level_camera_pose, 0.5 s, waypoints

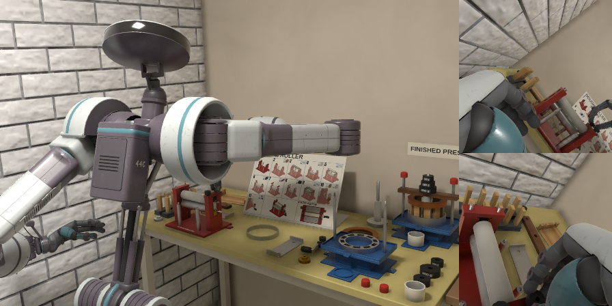R -78 495 1723, -1 100 0, -9 0 100, 12, tips 16 43 152, 34 72 154, 8 78 155. L -522 592 1546, 100 4 -6, -6 3 -100, 60, tips 21 -18 153, 30 -98 155, 6 -98 154. Base. Camera 675, -1 20 98, 100 5 0
R480624681499600500491500600012t500500500i500500500m500500500 L370648636600504494494503400060t500500500i500500500m500500500 B500500500

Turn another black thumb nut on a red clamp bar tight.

R481624681499600500492500600017t500497500i500503500m500503500
